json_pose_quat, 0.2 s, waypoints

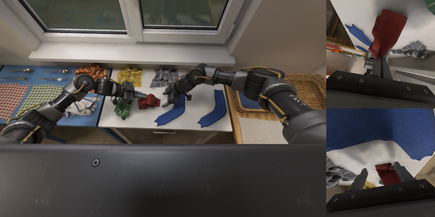R 512 -6 836, 4 53 -85, -100 6 0, 76. L 490 105 912, 12 -81 -57, 99 15 0, 3. Base. Head 0 64. Camera 112 0 1538, 43 0 -90, 0 -100 0
{"right": {"position": [0.512, -0.006, 0.836], "rotation": [0.203, -0.658, 0.700, 0.187], "gripper": 0.076}, "left": {"position": [0.490, 0.105, 0.912], "rotation": [0.351, 0.577, 0.672, -0.303], "gripper": 0.003}, "base": [0.000, 0.000, 0.000], "head": [0.001, 1.121]}

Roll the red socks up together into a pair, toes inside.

{"right": {"rotation": [0.202, -0.658, 0.700, 0.188]}, "left": {"position": [0.490, 0.117, 0.905], "gripper": 0.004}}
